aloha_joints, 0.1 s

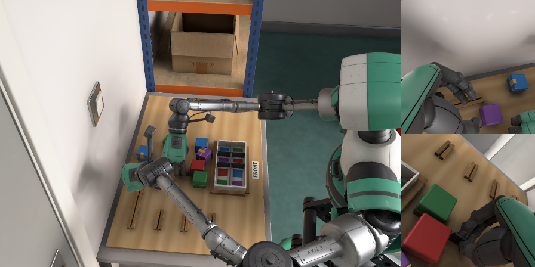R joints 75 14 -47 62 82 -88 -62, 593 -20 33, 0 1 -100, -13 99 1, 0, tips 15 41 124, 24 55 125, 6 54 125, -10 40 63, -21 39 57. L joints 108 44 -90 81 98 -53 62, 659 105 158, -11 -65 -75, -96 -13 26, 26, tips 15 -26 124, 24 -67 126, 6 -68 125, -10 -40 66, -22 -39 60. Torso joints 180. Base. Camera 345 778 1016, 16 -70 -70, -97 -23 1
[1.881, 0.772, -1.576, 1.417, 1.707, -0.931, 1.077, 0.27, 0.015, -0.026, 0.124, 0.024, -0.067, 0.126, 0.006, -0.068, 0.125, -0.010, -0.040, 0.066, -0.022, -0.039, 0.060, 1.310, 0.248, -0.812, 1.079, 1.438, -1.543, -1.079, 0.00, 0.015, 0.041, 0.124, 0.024, 0.055, 0.125, 0.006, 0.054, 0.125, -0.010, 0.040, 0.063, -0.021, 0.039, 0.057, 0.180, 0.000, 0.000, 0.000]

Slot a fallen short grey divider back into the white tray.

[1.881, 0.772, -1.576, 1.417, 1.707, -0.932, 1.077, 0.28, 0.015, -0.026, 0.124, 0.024, -0.067, 0.126, 0.006, -0.067, 0.126, -0.010, -0.040, 0.065, -0.021, -0.038, 0.059, 1.311, 0.249, -0.811, 1.082, 1.439, -1.545, -1.076, 0.00, 0.016, 0.052, 0.120, 0.023, 0.050, 0.123, 0.006, 0.048, 0.123, -0.010, 0.040, 0.061, -0.020, 0.039, 0.056, 0.180, 0.000, 0.000, 0.000]
